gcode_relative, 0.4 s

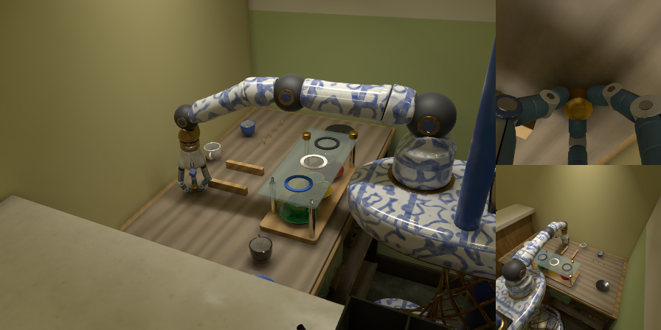R 717 82 37, 5 0 -100, 99 11 5, 20, tips 0 -18 146, 16 8 146, -16 8 146. Base. Camera -21 1014 839, 42 -74 -53, -89 -46 -7

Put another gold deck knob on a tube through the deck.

G91 G1 X-43.6 Y4.1 Z54.7 A-0.6 B0.2 C18.2 S4.9
